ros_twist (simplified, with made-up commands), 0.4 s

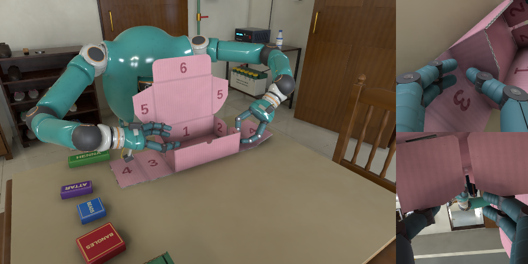R 573 -98 95, -4 97 -25, -99 -1 11, 56, tips 0 -38 146, 12 35 146, -12 36 147. L 592 148 48, 7 -75 -65, -58 -56 59, 11, tips 0 14 145, 12 -14 146, -12 -14 146. Base. Camera 1234 -332 475, -80 39 -46, 44 90 0

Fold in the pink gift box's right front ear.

right_twist: {linear: {x: 0.000, y: 0.000, z: 0.000}, angular: {x: 0.00, y: 0.00, z: 0.00}}
right_gripper: {position: 0.057}
right_thumb: {thumb_x: 0.000, thumb_y: 0.000, thumb_z: 0.000}
right_index: {index_x: 0.000, index_y: -0.001, index_z: 0.002}
right_middle: {middle_x: 0.000, middle_y: 0.000, middle_z: 0.000}
left_twist: {linear: {x: -0.006, y: -0.105, z: -0.002}, angular: {x: 0.07, y: 0.74, z: 0.67}}
left_gripper: {position: 0.014}
left_thumb: {thumb_x: 0.000, thumb_y: 0.003, thumb_z: 0.000}
left_index: {index_x: 0.000, index_y: 0.000, index_z: 0.000}
left_middle: {middle_x: 0.000, middle_y: 0.000, middle_z: 0.000}
cmd_vel: {linear: {x: 0.000, y: 0.000}, angular: {z: 0.000}}
